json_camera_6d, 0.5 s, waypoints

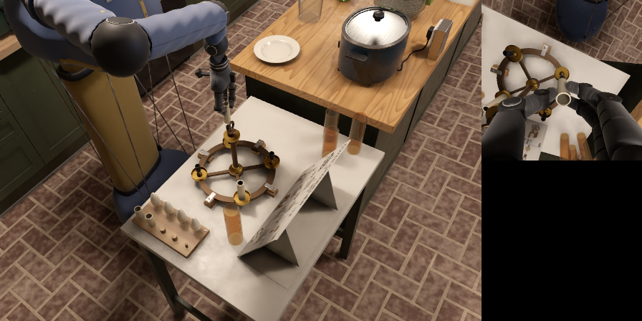R -55 -191 1511, 8 63 77, 27 -76 59, 13, tips 0 -19 176, 15 16 178, -15 17 178. Base. Camera 1255, -7 -64 -77
{"arm": {"position": [-0.055, -0.191, 1.511], "rotation": [-0.960, -0.159, 0.231, 0.268, -0.758, 0.594], "gripper": 0.013, "thumb": [0.000, -0.019, 0.176], "index": [0.015, 0.016, 0.178], "middle": [-0.015, 0.017, 0.178]}, "base": [0.000, 0.000, 0.000]}

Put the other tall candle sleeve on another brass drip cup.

{"arm": {"position": [-0.051, -0.156, 1.553], "rotation": [-0.959, -0.153, 0.238, 0.269, -0.760, 0.592], "gripper": 0.000, "thumb": [0.000, -0.009, 0.172], "index": [0.015, 0.008, 0.175], "middle": [-0.015, 0.010, 0.175]}, "base": [0.000, 0.000, 0.000]}
